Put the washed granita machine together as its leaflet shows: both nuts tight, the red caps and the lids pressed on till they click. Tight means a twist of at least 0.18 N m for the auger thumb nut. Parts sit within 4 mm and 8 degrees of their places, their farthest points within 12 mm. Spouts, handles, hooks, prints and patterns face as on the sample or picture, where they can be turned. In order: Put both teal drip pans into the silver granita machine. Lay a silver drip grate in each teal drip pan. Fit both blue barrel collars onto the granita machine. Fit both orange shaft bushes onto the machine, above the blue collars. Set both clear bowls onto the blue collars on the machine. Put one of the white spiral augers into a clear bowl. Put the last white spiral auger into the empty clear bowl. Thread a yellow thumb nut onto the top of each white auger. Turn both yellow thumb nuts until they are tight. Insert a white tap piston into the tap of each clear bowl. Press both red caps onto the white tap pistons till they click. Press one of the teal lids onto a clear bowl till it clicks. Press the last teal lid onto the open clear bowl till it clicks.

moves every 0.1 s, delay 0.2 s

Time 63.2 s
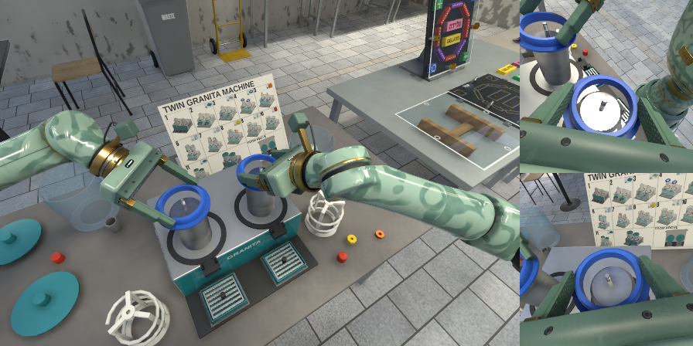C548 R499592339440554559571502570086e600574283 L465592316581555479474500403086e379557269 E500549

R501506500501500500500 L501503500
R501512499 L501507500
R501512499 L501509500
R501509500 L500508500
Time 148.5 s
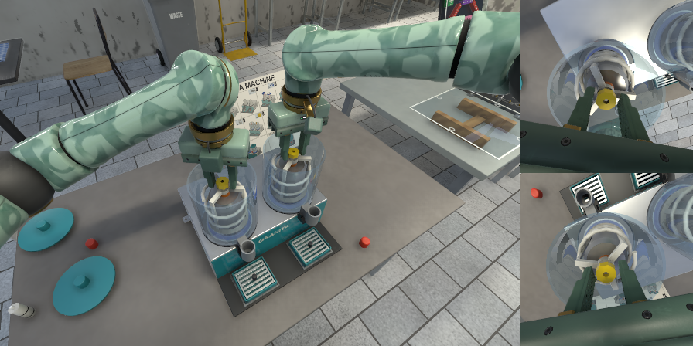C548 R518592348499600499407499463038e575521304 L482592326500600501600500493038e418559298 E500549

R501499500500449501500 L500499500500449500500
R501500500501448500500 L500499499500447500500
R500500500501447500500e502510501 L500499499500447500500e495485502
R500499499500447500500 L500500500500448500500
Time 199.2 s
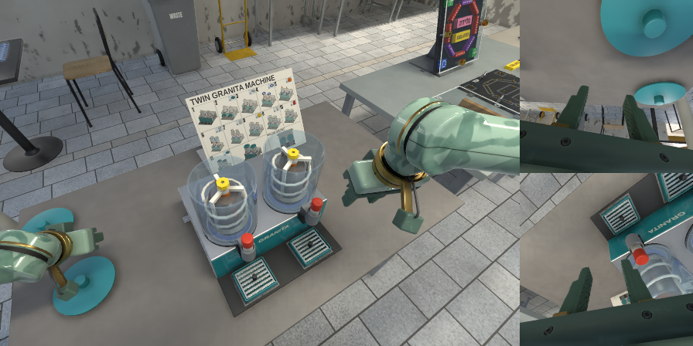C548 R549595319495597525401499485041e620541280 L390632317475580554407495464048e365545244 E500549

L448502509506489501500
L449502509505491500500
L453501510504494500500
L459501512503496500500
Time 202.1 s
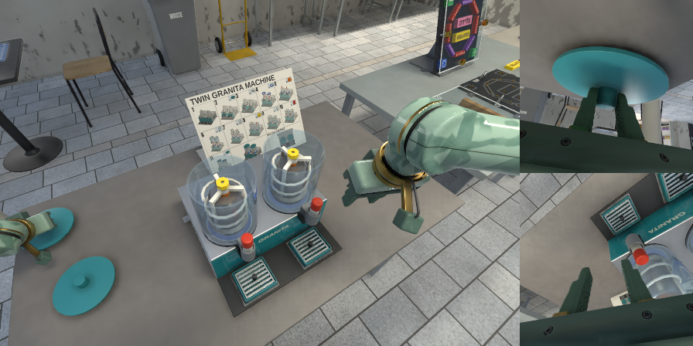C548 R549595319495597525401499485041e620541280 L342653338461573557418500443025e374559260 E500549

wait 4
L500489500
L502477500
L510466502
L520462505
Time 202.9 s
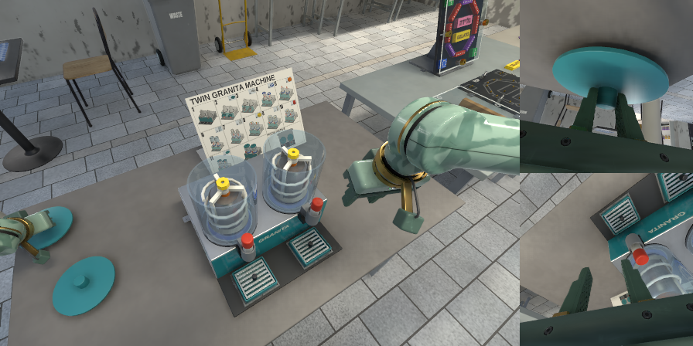C548 R549595319495597524401499485041e620541280 L342648338461573556418500443025e372555258 E500549

L529463508500503500500e492478493
L535466511500506500500e495482495
L539467512500507500500e496486496
L542467513500508500500e498490499
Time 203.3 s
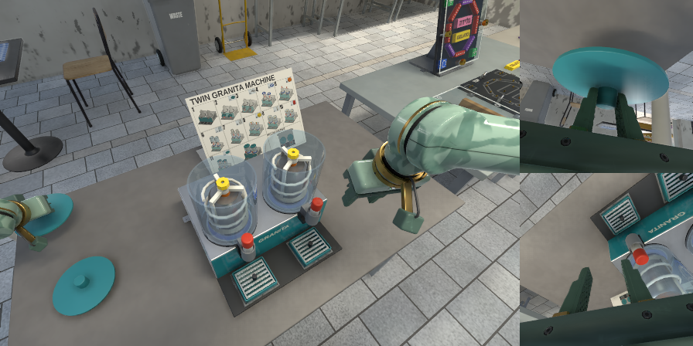C548 R549595319495597525401499485041e620541280 L354634341464573558415500447025e368546255 E500549

L544468513501509500500e499491501
L546468514501511500500
L546470513500512500500
L545470512500512500500
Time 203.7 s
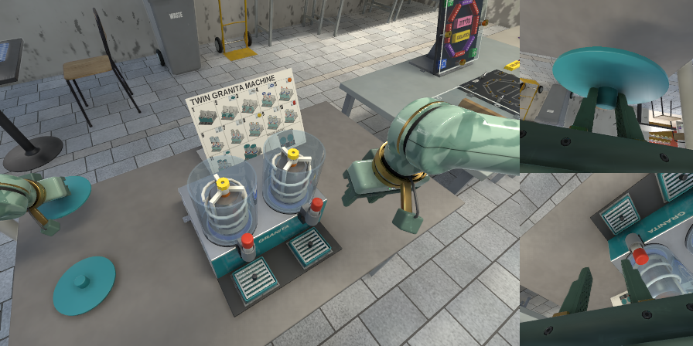C548 R549595319495597524401499485041e620541280 L375618347473573563408500461025e368542255 E500549

L547470511500512500500
L547470510500512500500
L547470509500513500500
L547471508501514500500e504490511
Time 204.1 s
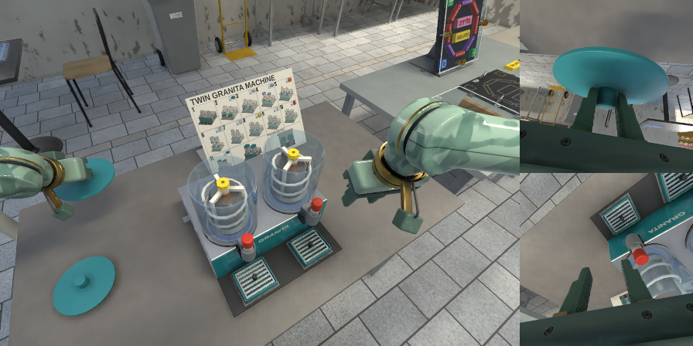C548 R549595319495597525401499485041e620541280 L393608351483573566403499476025e369539258 E500549

L547471506501514499500e505489512
L548471504500514500500e506490513
L548471501500514500500e507490514
L549472500500514500500
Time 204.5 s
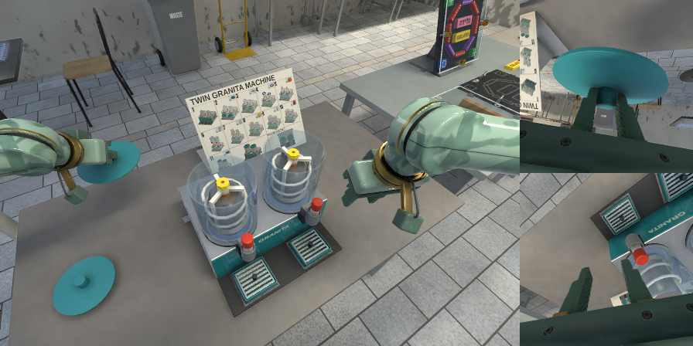C548 R549595319495597525401499485041e620541280 L413595354497573568400499497025e371535263 E500549

L549472499500515500500
L549472498500515499500
L549473497500514499500
L550474496500514500500
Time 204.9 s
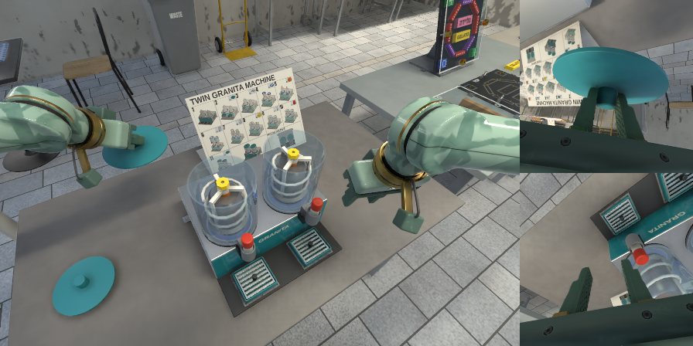C548 R549595319495597525401499485041e620541280 L434583354512573567402500519025e375531270 E500549

L551476496500514500500e517486521
L552480496500514500500e520484522
L553484496500513500500
L554487495500512499500
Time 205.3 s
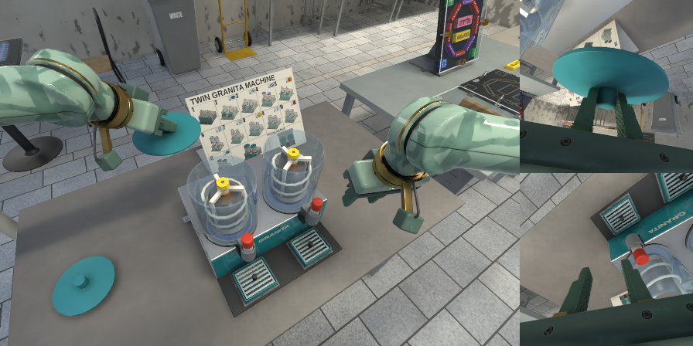C548 R549595319495597525401499485041e620541280 L460573353527574562409499541025e383525279 E500549

L554491496500512499500
L555493496500512499500
L556495496501511500500
L554496496501510500500e537494522
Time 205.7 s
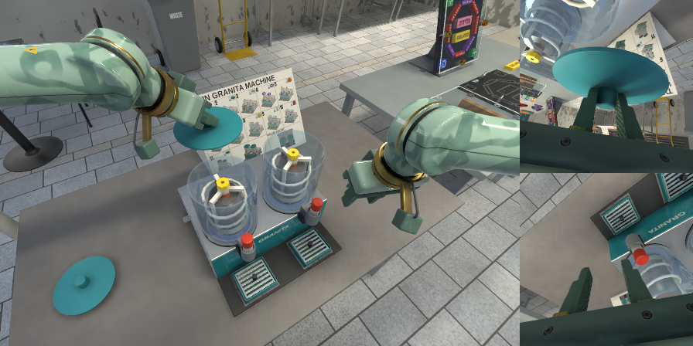C548 R549595319495597524401499485041e620541280 L480570351537574556416500555025e395522290 E500549

L552497497500509500500
L550499497500508499500
L547502497500506499500
L542505497501505500500
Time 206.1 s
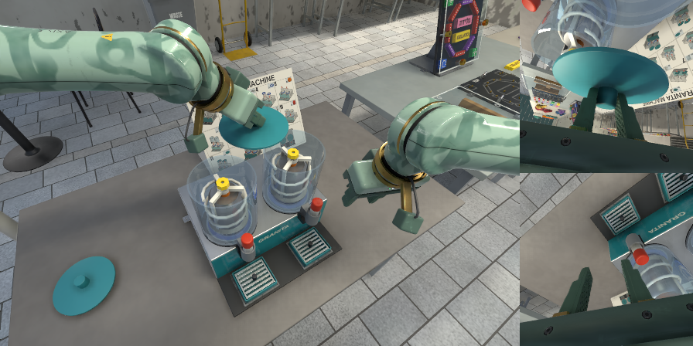C548 R549595319495597525401499485041e620541280 L503569350544574551425500566025e411521299 E500549

L535511498
L527517499
L514520499
L504520499
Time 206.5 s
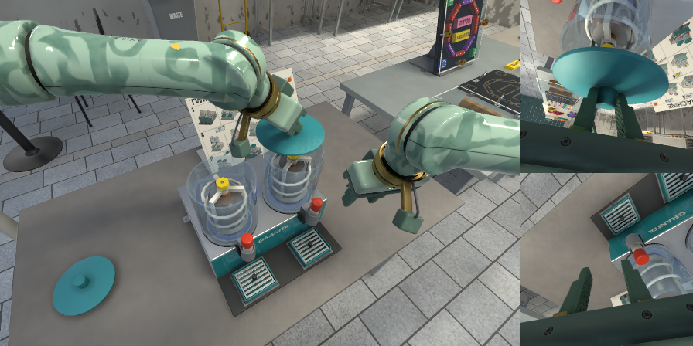C548 R549595319495597525401499485041e620541280 L519574350546574549428499569025e425524304 E500549

L499511500
L498503500
hold
hold
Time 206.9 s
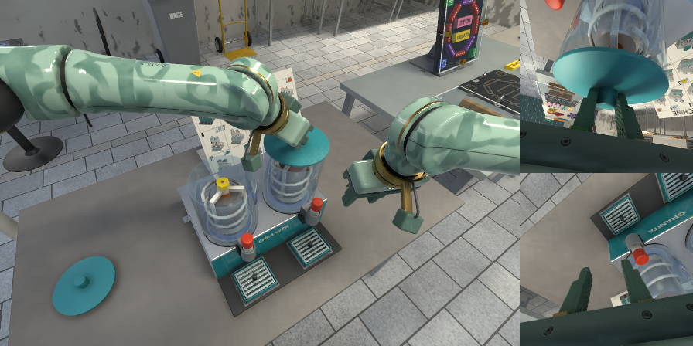C548 R549595319495597525401499485041e620541280 L520579350546574549428499569025e426528304 E500549

hold
hold
hold
L499499499
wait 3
L500503498500500499500
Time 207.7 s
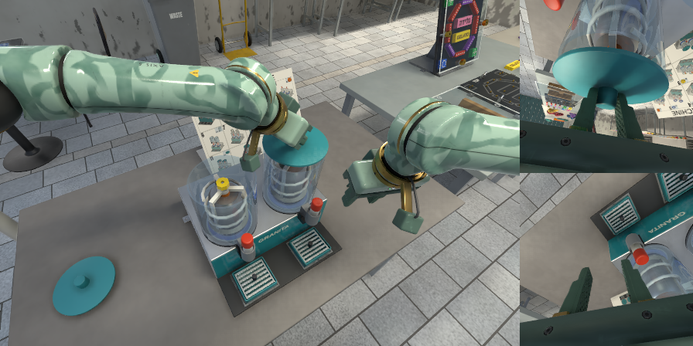C548 R549595319495597525401499485041e620541280 L520579350546574549428499569025e426528304 E500549

L500506497
L500507497
L500507498
L500507499
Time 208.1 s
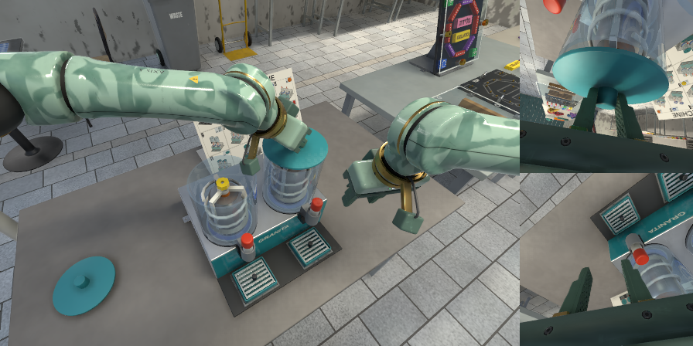C548 R549595319495597525401499485041e620541280 L520582349547573549428500569025e426530304 E500549

L500506499
L500505499
L500506499498500500500
hold
